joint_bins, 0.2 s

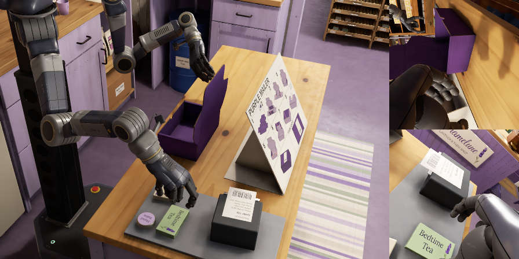R joints 42 45 -26 72 28 -77 -13, 601 -408 1008, 0 0 -100, 100 -4 0, 69, tips 15 5 124, 24 88 125, 6 89 125, -10 40 66, -21 39 60. L joints 43 11 -11 105 58 -94 -124, 472 257 1007, 74 -1 -67, 2 100 0, 40, tips 15 -19 124, 21 -75 126, 4 -74 125, -13 -74 122, -28 -77 109. Torso joints 687. Base. Camera 897 -1153 1810, -26 77 -59, 94 35 4

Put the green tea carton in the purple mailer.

131 118 121 119 126 148 126 184 128 128 128 128 128 128 128 128 128 128 128 128 128 128 128 128 128 128 128 128 128 128 106 128 128 128 128 128 128 128 128 128 128 128 128 128 128 128 128 128 128 128
